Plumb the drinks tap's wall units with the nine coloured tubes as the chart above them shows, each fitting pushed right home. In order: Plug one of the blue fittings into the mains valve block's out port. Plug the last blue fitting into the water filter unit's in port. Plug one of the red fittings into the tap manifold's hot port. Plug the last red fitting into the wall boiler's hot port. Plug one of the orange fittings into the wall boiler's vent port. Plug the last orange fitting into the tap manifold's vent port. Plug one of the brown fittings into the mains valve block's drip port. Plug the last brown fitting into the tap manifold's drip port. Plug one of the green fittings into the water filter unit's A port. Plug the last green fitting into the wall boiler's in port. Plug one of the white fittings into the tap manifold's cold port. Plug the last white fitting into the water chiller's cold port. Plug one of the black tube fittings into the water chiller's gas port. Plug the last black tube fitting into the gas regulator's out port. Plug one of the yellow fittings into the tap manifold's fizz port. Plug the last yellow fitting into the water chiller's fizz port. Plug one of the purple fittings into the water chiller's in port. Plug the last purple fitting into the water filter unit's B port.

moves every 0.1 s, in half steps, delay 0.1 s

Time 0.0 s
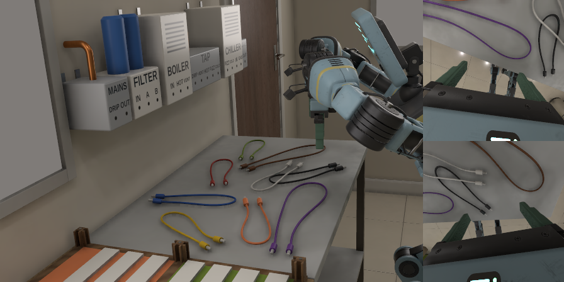C516 R582606684500600501522499597110e629572741 L570605592500600500522500598110e586574522

hold
R500496500 L500496500
R502486500e488510500 L502486500e491506505
R502474500e482512499 L502476500e487504506
R500466500e484500497 L500466500e489494506
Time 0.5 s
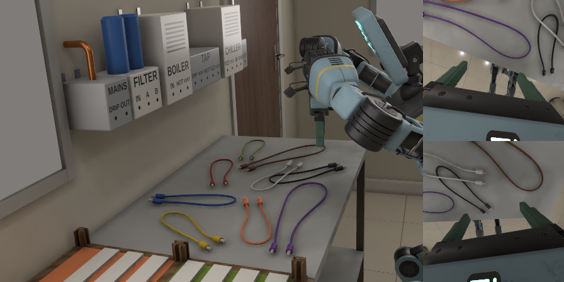C516 R582602684500600501522499597110e627573741 L571602592500600500522500598110e584574522

R502458500e489488494 L500458500e492482509
R502450500e489484492 L502450500e494478511
R500454500e492482490 L502454500e495478507
R498460500e495478493 L500460500e499476506
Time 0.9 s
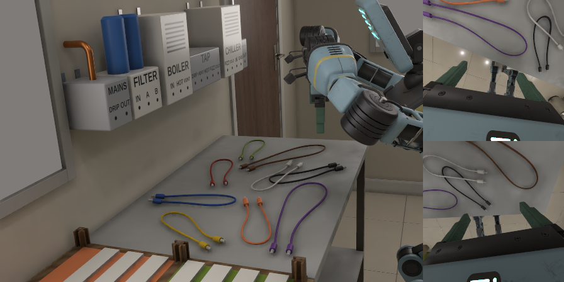C516 R582593684500600501522499597110e625571740 L571593592500600500522500598110e583571524

R500470500e497478495 L498468500e499478504
R500466500e499476496 L500466500e499476504
R500464500502500502500e501470496 L500464500e499474504
R500462500e503466496 L500462500500500502500e502470502
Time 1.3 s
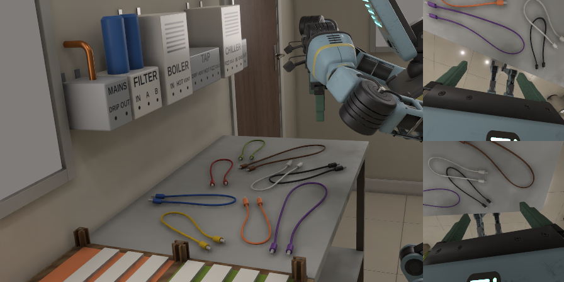C516 R582584684499600501522499597110e624564739 L571584592500600500522500598110e583564526

R500462500e505464497 L500462500e504466503
R500464500e503466496 L500464500e504468503
R500466500e505464497 L500464500e504466501
R498462500e505462497 L500462500e504462501
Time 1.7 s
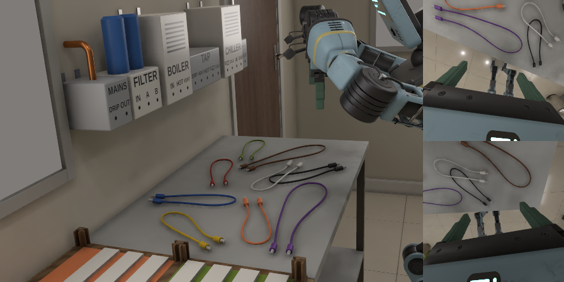C516 R582577684499600501522499597110e625558738 L571576592499600500522500598110e583559526

R500456500e505458497 L500458500e506460501
R500458500e505458497 L500458500e506460501
R500462500e505460497 L500460500e506460501
R500462500e505462497 L500462500e506460501
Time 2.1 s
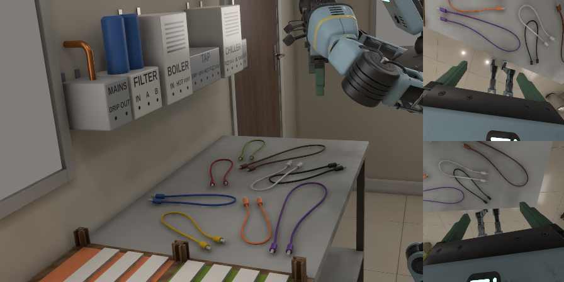C516 R582568684499600501522499597110e626549737 L571567592499600500522500598110e585550527

R500462500e505462497 L500464500e506462501
R500464500e505464497 L498466500e506464501
R498470500e505468497 L498470502e504468501
R498480500498500498500e504472499 L498478502500500498500e504472499
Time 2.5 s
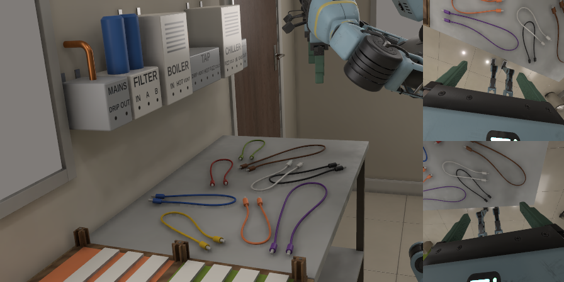C516 R582560684499600501522499597110e627541736 L571559592499600500522500598110e586541527

Re504482501 Le503480496
hold
hold
hold
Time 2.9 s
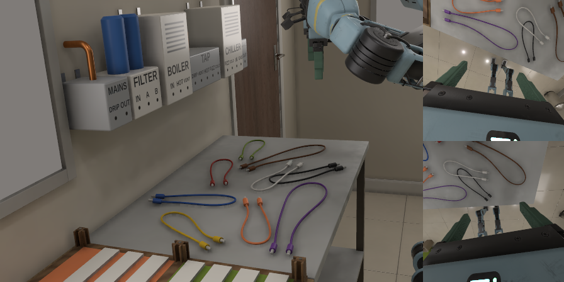C516 R582559684500600501522499597110e627537736 L570558592501600500522500597110e586538526

hold
hold
B504499498
L500500500 B514498492
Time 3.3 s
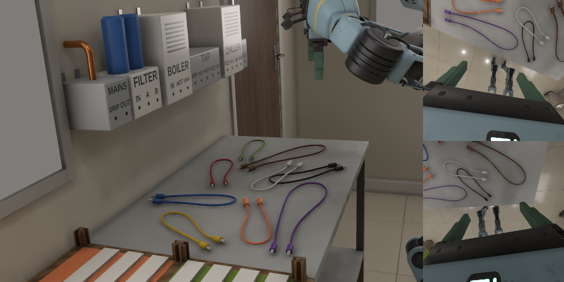C516 R582558684500600501522499597110e627537736 L570557592500600500522500597110e586537526

B528495484
B542492476
R489504506 B552491470
B556490468
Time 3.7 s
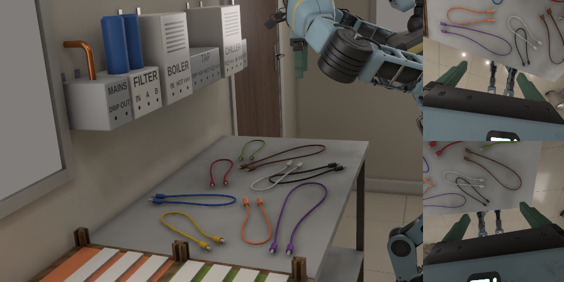C516 R573558695500600501528499596110e622537743 L556557605500600500528500596110e572538535

B555490469
B549491472
B540492477
B527495484
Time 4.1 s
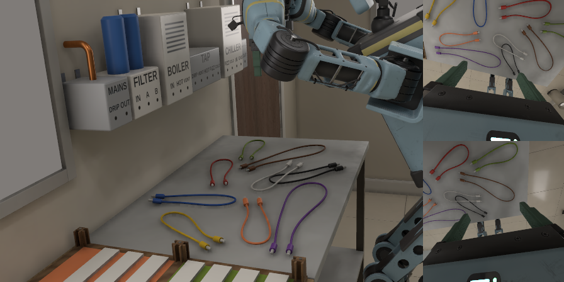C516 R557558718500600500537499593110e611537762 L531558629501600500537500593110e538538561

B512498492
hold
hold
hold
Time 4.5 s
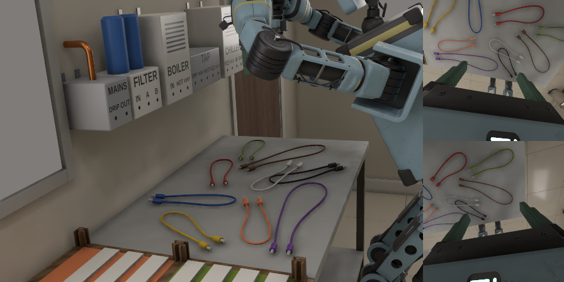C516 R556558720500600501539499592110e610537764 L529557632500600500538500592110e534537564

hold
hold
hold
hold
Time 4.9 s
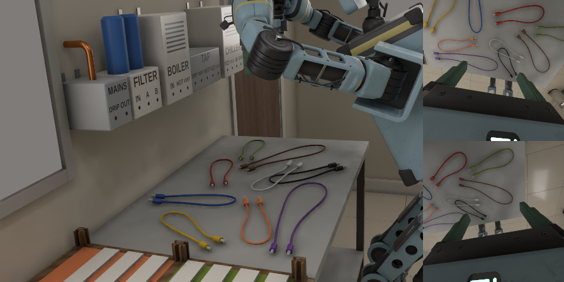C516 R556558720500600501539499592110e610537764 L529557632500600500538500592110e534537564

hold
hold
R510512510500496500460e518498513 L487514496500500500460e504498489
R529528521500492500460e541496530 L471530491502498502460e508496477
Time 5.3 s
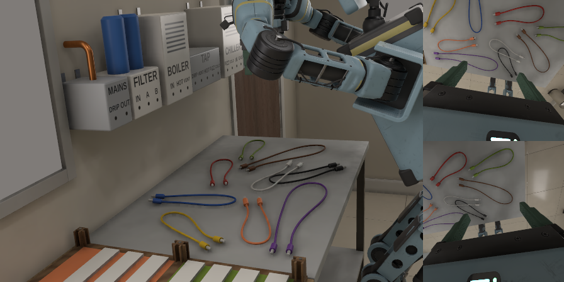C516 R556558720500600501538499592110e610537764 L529558632500600500539500592109e534537564

R550550539500486500460e575496548 L448552485503496509460e515492462
R569570555500478500460e602498557 L426572481505496515460e517500452
R582580563498474500460e612518558 L415586477507494519462e508528457
R584582566498472500500e610544554 L409590476507494519500e500544464
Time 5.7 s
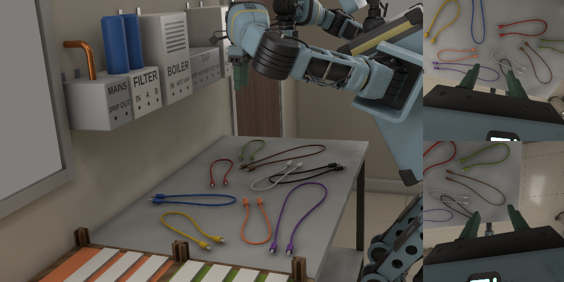C516 R569571730500600501525499597053e625536773 L516571628493600503536500593052e537537557

R584586568500472500500e608558545 L407592475507494519500
R584584566500472500500e610558534 L407592477506494521500
R577576558500474500500 L407592477506494521500
R564564550500478500500 L407590477508492522500
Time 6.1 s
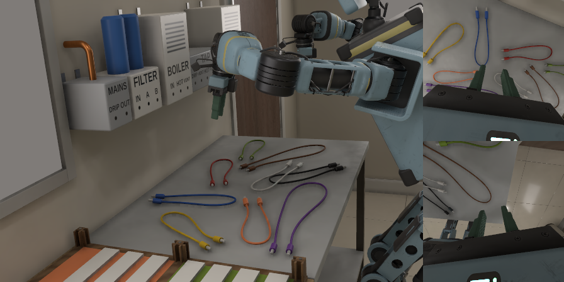C516 R588590744500600500504500600035e650548783 L496591623478597507531500595035e537547550

R544546536500486498500 L404590479506492521500
R527528521500494498500 L404590479506494521500
R512514510 L404590481506494521500
R504504503500498500500 L404590479506492521500
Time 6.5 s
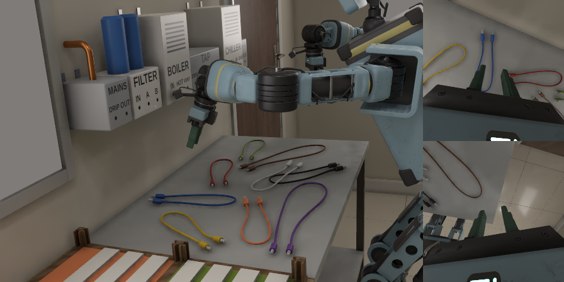C516 R597599751500600500495500600035e665555785 L475611619463593510526500596035e536557549

L406590481506494521500
L407590484504494521500
L419584486503494517500
L435574489e489534539
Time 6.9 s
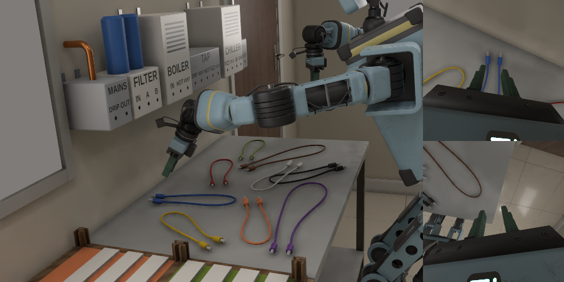C516 R597599751500600500494500600035e666555784 L455631615450586511521500598035e534568553

L459554493501500504500
L480534498
L492516501
L498506502
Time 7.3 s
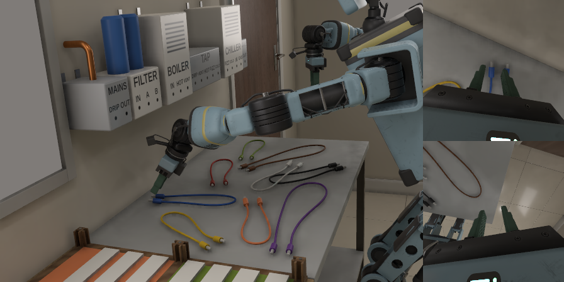C516 R597599751500600500494500600035e666555785 L447641613448584511521500598035e532574560

hold
hold
L502508500501490506500
L504516501502482511500
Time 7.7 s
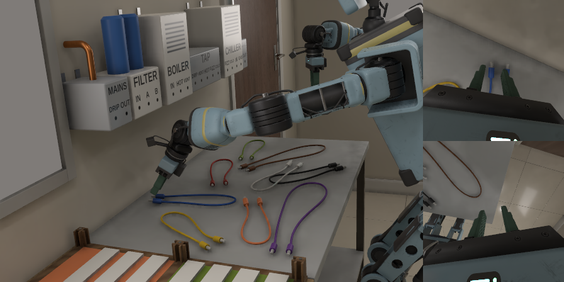C516 R597599751500600500494500600035e666555785 L447642613446583510518500598035e532575560

L502526500502480513500
L498530500502480513500
L498530498501486508500
L496524499
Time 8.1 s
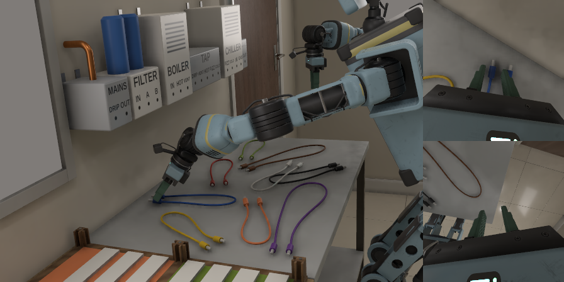C516 R597599751500600500494500600035e666555785 L447648613438579503505500600035e533579562

L498518500
L498510500
hold
L500502500
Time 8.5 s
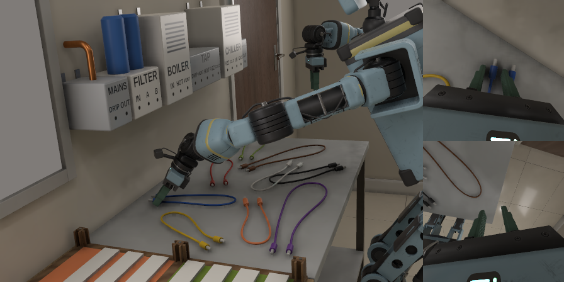C516 R597599751500600500494500600035e666555785 L446651613438578503504500600035e533580563

L500502500500500500465
hold
L500500500
hold
hold
